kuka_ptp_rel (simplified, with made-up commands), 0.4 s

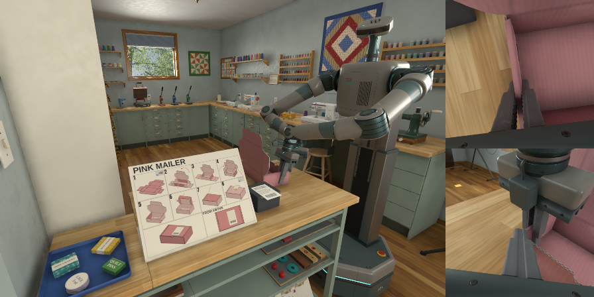R joints 54 36 -108 119 -30 -56 -86, 554 -14 77, 75 54 -38, 58 -81 0, 0. L joints 71 13 -99 89 -122 74 79, 619 -9 24, 22 -1 -98, -7 -100 0, 9. Torso joints 818. Base. Camera 1344 823 544, -41 -86 -30, -90 44 -1

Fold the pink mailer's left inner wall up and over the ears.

R: PTP_REL {A1 -0.03, A2 0.01, A3 -0.02, A4 0.14, A5 -0.06, A6 -0.15, A7 -0.07}
R: GRIP(0.5)
L: PTP_REL {A1 0.47, A2 0.20, A3 0.21, A4 0.81, A5 0.28, A6 0.55, A7 0.31}
L: GRIP(7.6)
